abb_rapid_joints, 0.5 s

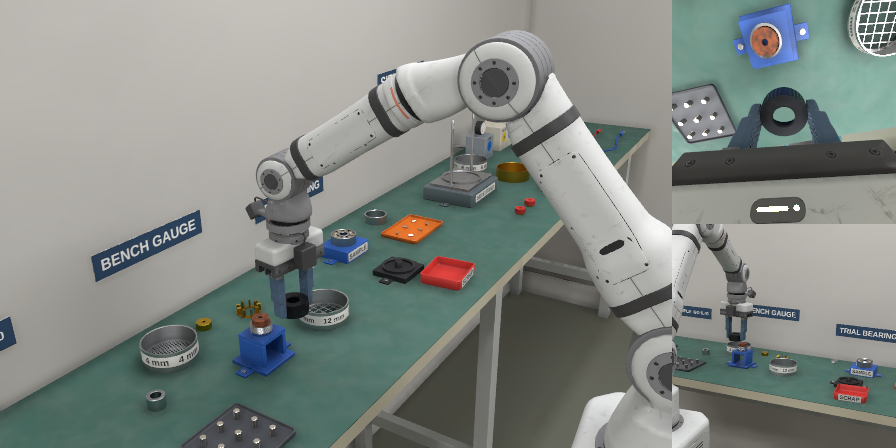R joints 0 31 92 0 57 -167, 629 0 131, 0 0 -100, -22 -97 0, 49. Torso joints 428. Camera 70 818 675, 46 -80 -38, -87 -49 -3
MoveAbsJ [0.0,30.8,92.0,0.1,57.2,-167.1], vmax, fine, tool0;
g_MoveTo 49.4;
Set_torso [428.3];

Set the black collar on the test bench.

MoveAbsJ [0.0,33.5,104.2,0.1,42.3,-167.7], vmax, fine, tool0;
g_MoveTo 40.5;
